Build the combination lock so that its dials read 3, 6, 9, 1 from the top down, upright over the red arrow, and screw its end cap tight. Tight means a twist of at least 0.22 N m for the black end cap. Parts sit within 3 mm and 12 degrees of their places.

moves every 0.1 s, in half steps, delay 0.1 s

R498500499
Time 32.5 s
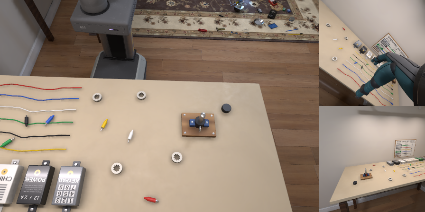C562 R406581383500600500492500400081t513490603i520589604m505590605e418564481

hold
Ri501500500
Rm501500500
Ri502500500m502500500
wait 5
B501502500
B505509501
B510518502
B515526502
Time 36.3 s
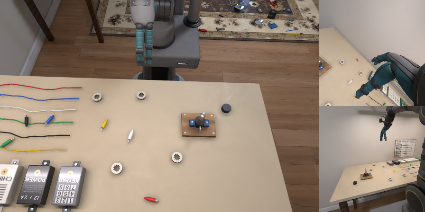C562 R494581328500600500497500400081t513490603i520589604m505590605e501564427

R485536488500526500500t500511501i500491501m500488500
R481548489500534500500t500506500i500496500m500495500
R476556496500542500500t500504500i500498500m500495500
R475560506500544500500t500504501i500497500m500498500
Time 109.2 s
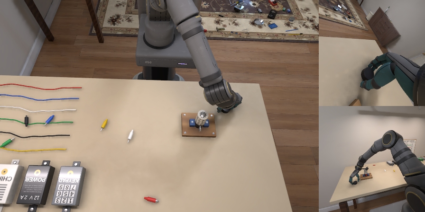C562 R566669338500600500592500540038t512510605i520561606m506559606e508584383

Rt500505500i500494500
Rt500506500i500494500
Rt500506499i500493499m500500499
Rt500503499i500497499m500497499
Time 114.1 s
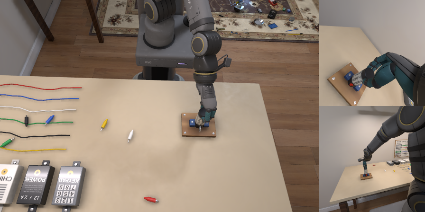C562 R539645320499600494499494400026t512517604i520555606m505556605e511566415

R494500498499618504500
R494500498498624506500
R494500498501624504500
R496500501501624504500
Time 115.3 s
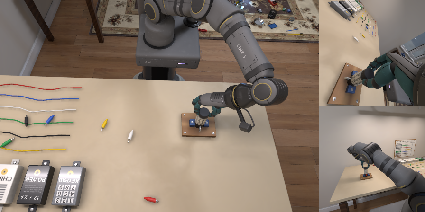C562 R538646321495600505411494545026t511516604i520554606m505555605e536600382

hold
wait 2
Rt502509499i499494498m500498499
R498500499500498500500t500502500i500498500m500499500
Rt500499500i500501500m500501500
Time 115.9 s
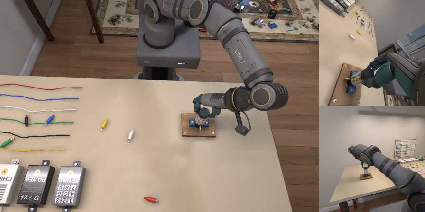C562 R538646321495600505412493548027t512516604i521554606m505556605e536601381

Rt500498500i500501500m500501500
Rt500498500i499502500m500502500
R498498499500498500500t500497500i500502500m500503500
R500498500500482500500t500494500i500509499m500509500
R500496500499462497500i500512499m500510500
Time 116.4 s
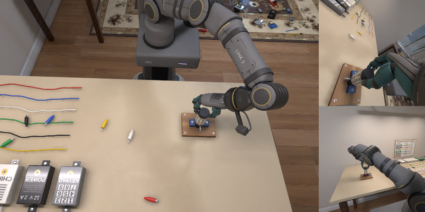C562 R538646321495600505412493546033t512513604i520557606m505558605e536600382

R500496500499434497500t501498500i499510499
R500496500498412499500t501501500
R502496501498392499500i500501500
R502496501498382499500
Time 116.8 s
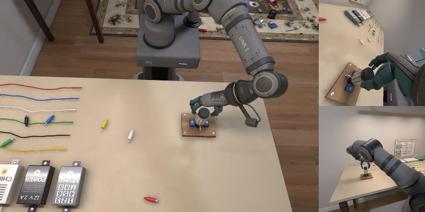C562 R538645321495600502400494506045t513510604i520568605m505568605e537587395

R500496500499378497500t500501500
R497498501501376498500
R497500501501376498500
R499500502501376498500
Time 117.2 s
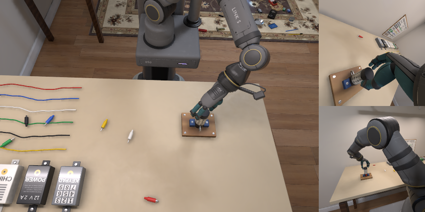C562 R538645320495600499424496435044t513511604i520568605m505568605e525572409

R499500502501378498500
R497500501501382498500
R498498499501396498500
R497496497499412497500
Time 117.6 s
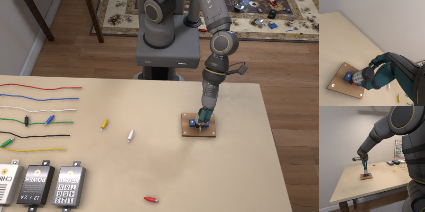C562 R539646321498600497489497401044t513511604i520568605m505568605e512566415

R497496497499422497500
R495498496501426498500
R495498496501422498500e471504475
R498498495503414499500
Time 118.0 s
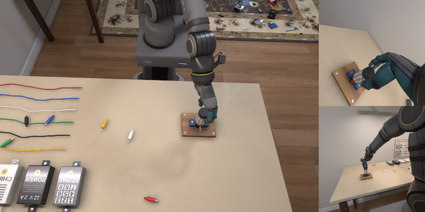C562 R538646321499600497538498408044t513511604i520568605m505568605e507566413

R499496496501406496500
R501496496501392496500
R501496496501382496500
R499496497503376499500
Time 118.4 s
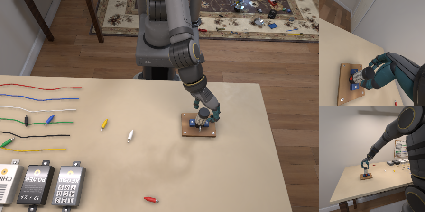C562 R539645321500600497584499446044t513511604i520568605m505568605e503570403

R499498497503376499500
R498498499503376499500
R496500499502378501500
R498500499502382501500
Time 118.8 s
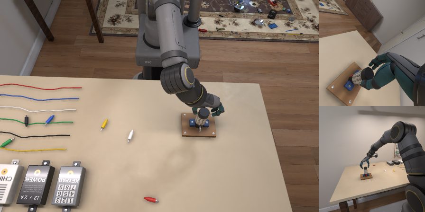C562 R539645321501600499598499521044t513511604i520568605m505568605e501581386

R498500499501394503500
R498500499501412503500
R497500501501436503500
R497500501502464501500
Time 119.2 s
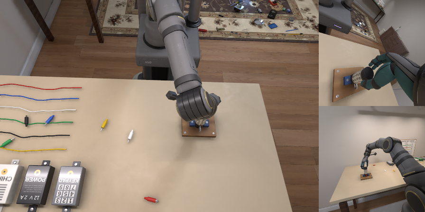C562 R539645320501600499566500575044t513511604i520568605m505568605e506594374

R499500502
hold
hold
R498498499500500500500
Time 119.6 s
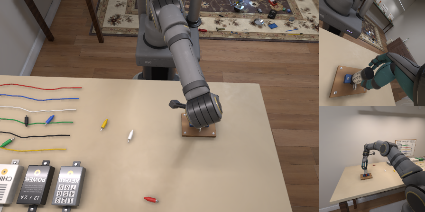C562 R539645321500600500558500581044t513511604i520568605m505568605e507596373

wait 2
Rt500504500i500496500m500496500
Rt500505500i500495500m500495500
Rt500505500i500495500
Rt500504500i500495500m500495500
Rt500504500i500495500m500495500
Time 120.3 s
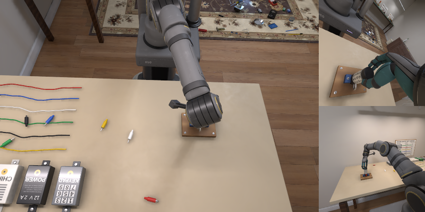C562 R538645321500600500558500581035t513515605i520563605m505563605e507596373

Rt500504500i500495500m500495500
Rt500504500i500495500m500495500
Rt500501500i499499500m500499500
Rt500509498i499496499m500496498
Rt501516496i499493498m500493497
R498500499500504500500t501519495i499491498m500491497
R500500500500520500500i499491498
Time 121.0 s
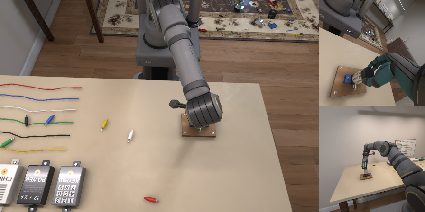C562 R538645321500600500558500581027t513519604i520559605m505559605e507596373

R500500500500542500500t502519495i498489498m500490497
R500500500500568500500
R500500500500590500500
R498500499500606500500
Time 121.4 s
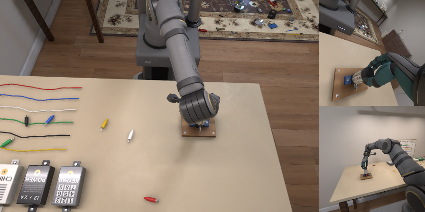C562 R539645321500600500579500561027t513519604i520558606m505558605e503587379

R497500501500614500500
R497500501500618500500
R498500499500620500500
R498500499500620500500
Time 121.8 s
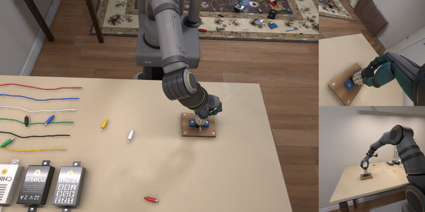C562 R539645321500600500600500494026t512519604i520558606m505558605e501574395

R498500499498620499500
R497500501498616499500
R497500501500610500500
R497500501500600500500
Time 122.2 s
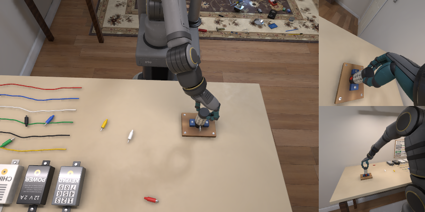C562 R538645321500600500569500428026t512520604i520558606m505559605e504567409

R500500500500590500500e530492536
R500500500498584499500
R500500500499580502500
R498500499499586502500
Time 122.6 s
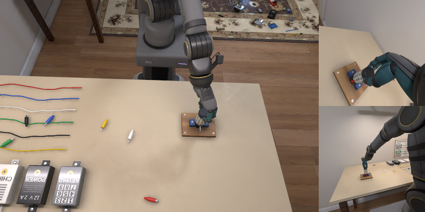C562 R539645321501600501519500402026t512520604i520559606m505559605e509566414

R499500497499600504500e553512493
R499500497499612504500
R499498497499620504500
R499498497499622504500
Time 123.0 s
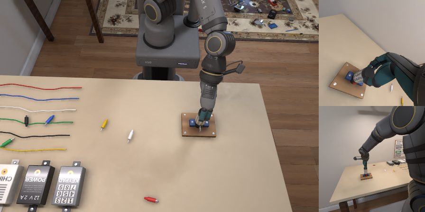C562 R539645321502600501458501409026t512520604i520559606m505559605e519569412

R499500497501622504500
R498500499501620504500
R498500499501620503500
R498500499501618503500
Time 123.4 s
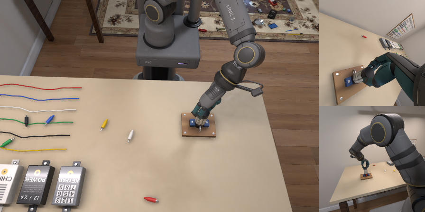C562 R539645321501600500411501455026t512520604i520558606m505559605e530576404

R498500499501612503500
R498500499501600503500
R498500499502582501500t504518495i499490497
R498500499502558501500
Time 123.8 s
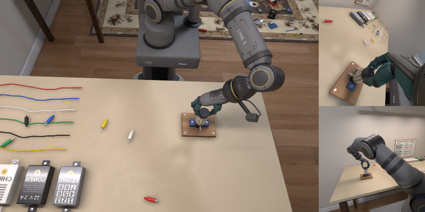C562 R539646321500600499404501530026t512520604i520558606m505559605e537593388

R498498499502530501500
hold
hold
hold
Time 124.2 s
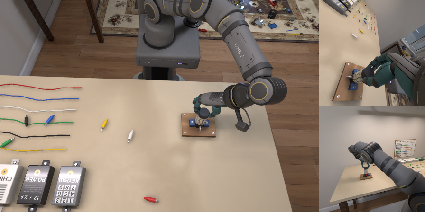C562 R539646321500600500412501547026t513520604i521558606m505559605e536597384

Rt502510498i499494499m500494499
R498498499500498500500t500501500i500499500m500499500
Rt500499500i500501500m500501500
Rt500498500i500501500m500501500
Rt500498500i500502500m500502500
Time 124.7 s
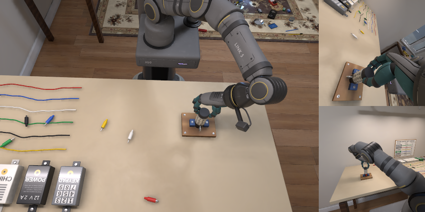C562 R539645321500600500411501547030t513517605i521560606m505561606e536596384

R498498499500496500500t500498500i500502500m500503500
R497498501500482500500t500493500i499509499m500508499
R497498501500462500500t500494500i499507499m500507499
R497498501500438500500m500504500
R498498499500416500500i500501500m500501500
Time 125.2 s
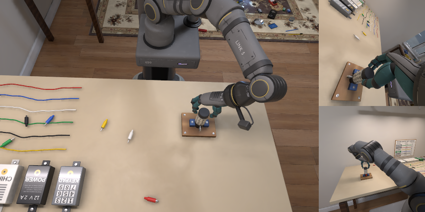C562 R539645321500600500406501533043t512512605i520567605m505567605e537592389

R497498501500398500500
R497500501500386500500
R499500502500380500500
R499500502498380499500
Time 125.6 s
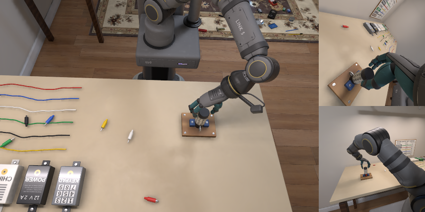C562 R538645320501600500402501480044t512511605i520568605m505568605e534581399

R499498502498380499500
R499498502498380499500
R500500500500380500500
R498500499500382500500
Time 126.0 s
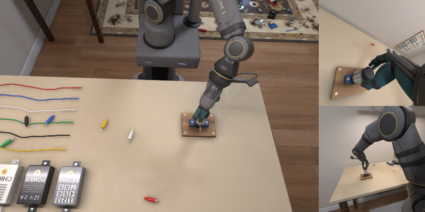C562 R539645321500600500451500413044t512511605i520568605m505568605e518569412

R498498499501392498500
R496498499499404497500
R497498497499414497500
R495498496499416497500e462500482
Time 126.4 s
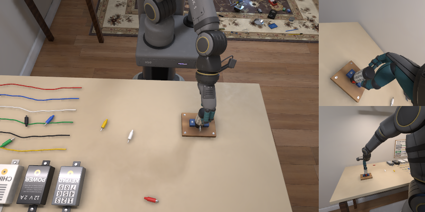C562 R539646321499600501516501401044t512511605i520568605m505568605e509566414

R497498497501412498500
R498496495501400498500
R501496496499390496500
R503496497500384494500e465530424
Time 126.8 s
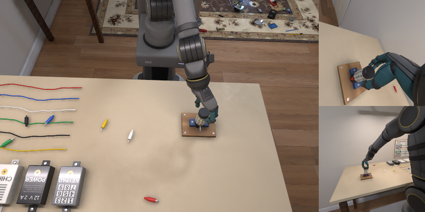C562 R538646321498600500567502425044t512511605i520568605m505568605e504568407

R501496496502380494500
R499496496501378496500
R499498497501378496500
R498498499503380497500
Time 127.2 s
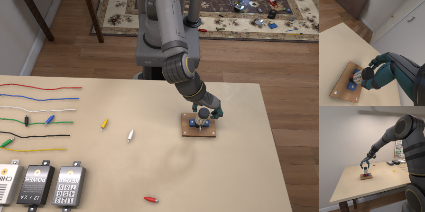C562 R539645321499600499600501491044t512511605i520568605m505568605e499576392

R498498499503384499500
R498500499502388501500
R498500499500400500500
R497500501502420501500
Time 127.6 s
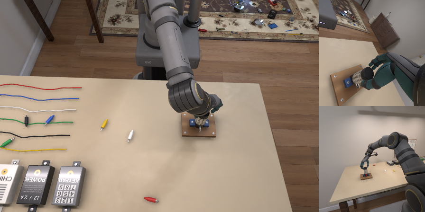C562 R539645321500600499580501559044t512511605i520568605m505568605e501591377

R497500501502444501500
R499500502502470501500
hold
hold
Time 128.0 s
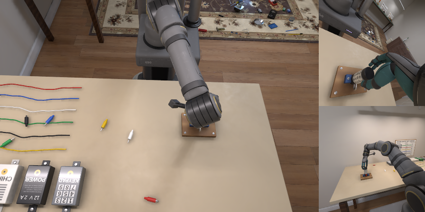C562 R538645321500600500557500582044t512511605i520568605m505568605e505597373

hold
Rt500503500i500498500m500498500
Rt500506500i500495500m500495500
Rm500495500
Rt500505500i500495500m500495500
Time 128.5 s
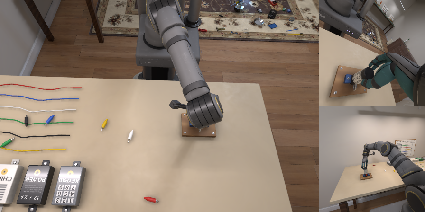C562 R539645321500600500557500582036t513515605i520564605m505564605e505597373

Rt500504500i500495500m500495500
Rt500504500i500495500m500495500
Rt500499500i500495500m500495500
Rt500501500i500499500m500499500
Rt501508498i499497499m500497498
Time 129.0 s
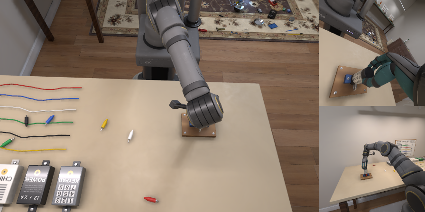C562 R539645321500600500557500582029t513517605i520559605m505559605e505597373

Rt501516496i499494498m500494497
R498500499500502500500t502521495i499491498m500491497
R498498499500516500500i499491498
R498498499500534500500
R498498499500560500500m499490497
R500498500500582500500i499491498
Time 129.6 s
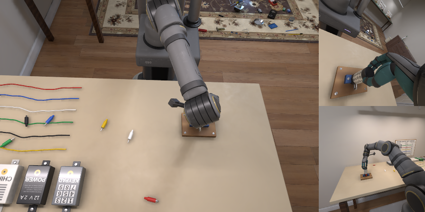C562 R538646321500600500567500574027t513520604i520559605m506559605e502593375

R499498502500602500500
R499498502499614497500
R500498500499618497500
R498498499501620498500
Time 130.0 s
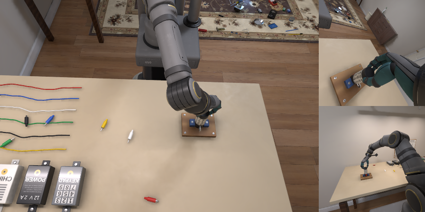C562 R539646321500600500598500519026t512519604i521558605m505558605e498578389

R498498499500620500500
R498498499500620500500
R498498499500618500500
R498500499500614500500
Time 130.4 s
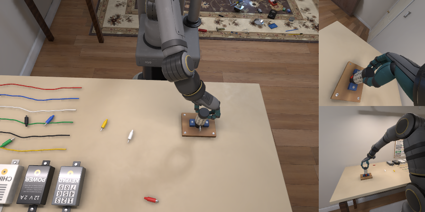C562 R539646321500600500589500455026t512519604i521558605m505558605e500571401

R498500499499606502500
R498498499497594501500e536488542
R498500499498586499500
R498500499498584499500e540498518
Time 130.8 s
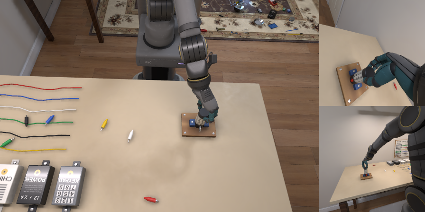C562 R539646321500600501541501409026t512520604i521558605m505558605e506567412

R498500499499590502500
R498498499501600504500
R497498497499612504500i498490497
R497498497499620504500
